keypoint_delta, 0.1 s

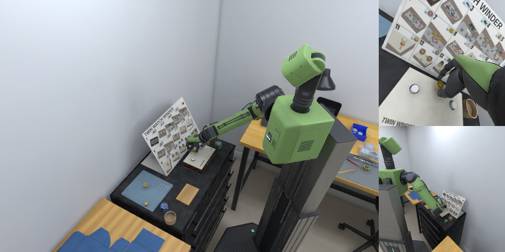R 41 1197 1156, -1 100 2, -82 -2 57, 15, tips 7 26 125, 23 66 126, 7 45 69, -10 42 62. Base. Camera 2147, 1 66 76, 100 -2 0

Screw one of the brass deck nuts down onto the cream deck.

R500500500492499506509500494t493508499i507492499m500500499r500500499 B500500500
